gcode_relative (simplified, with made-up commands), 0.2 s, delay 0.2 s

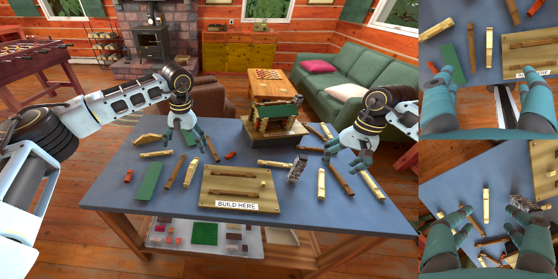R 582 -305 169, 0 0 -100, 23 97 0, 53, tips 19 -33 131, 19 37 131, -19 37 131, -19 -37 131. L 533 198 192, 0 0 -100, 0 -100 0, 112, tips 19 66 131, 19 -66 131, -19 -66 131, -19 66 131. Base. Head 13 40. Camera 137 19 575, 74 18 -65, 23 -97 0

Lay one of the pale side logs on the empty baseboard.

T1 G91 G1 X5.2 Y-2.6 Z-14.9 A0.0 B0.0 C0.0 S33.9
T1 M100 (thumb) 0.0 3.5 0.0
T1 M100 (index) 0.0 -0.2 0.1
T1 M100 (middle) 0.0 -0.3 0.1
T1 M100 (ring) 0.0 0.3 0.1
